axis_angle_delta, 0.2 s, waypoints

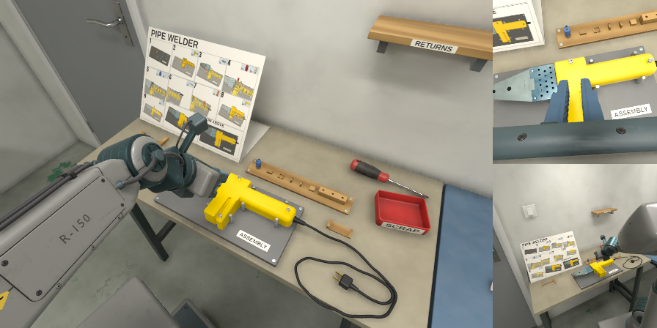R 410 100 139, 66 6 -75, 9 -100 0, 14. Camera 192 -193 567, 49 46 -74, 67 -74 -3

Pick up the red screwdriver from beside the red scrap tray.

position: -2.2 -0.2 -1.6; rotation: 0.09 0.24 0.97 4.2
